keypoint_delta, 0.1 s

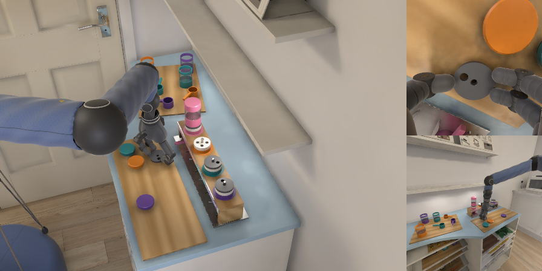R -175 1134 1173, 3 100 7, -75 -2 66, 47, tips 0 -37 161, 15 32 160, -15 32 161. Camera 1152, -1 66 75, 100 1 0

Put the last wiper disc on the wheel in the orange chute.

R506479497488500512510501491t500505498i500497499m500496498
